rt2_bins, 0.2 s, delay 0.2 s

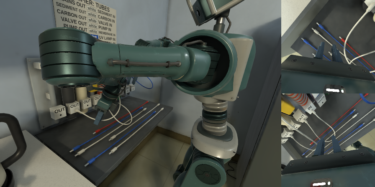R 416 30 259, 39 -13 -91, -47 -88 -8, 24. L 412 279 130, 37 19 -91, 47 -88 0, 24. Base. Camera -8 631 427, 49 -82 -30, -85 -52 4

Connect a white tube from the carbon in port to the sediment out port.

0 116 103 107 126 129 100 199 117 138 120 128 127 156 198 128 128 128
